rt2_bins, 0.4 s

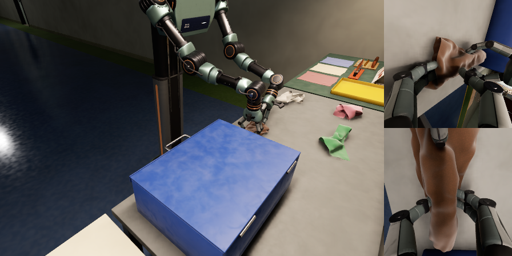R 576 -113 849, -1 12 -99, 100 7 0, 38, tips 0 -35 145, 12 20 147, -12 20 147. L 564 0 860, 5 -71 -71, 5 -71 71, 40, tips 0 29 145, 12 -28 146, -12 -28 146. Base. Camera 959 -992 1458, -55 64 -54, 76 65 0

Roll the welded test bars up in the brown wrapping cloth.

0 128 128 128 128 128 128 208 128 128 128 128 128 128 128 128 128 127 157 130 128 128 128 174 128 128 128 128 128 128 128 128 128 128 128 128
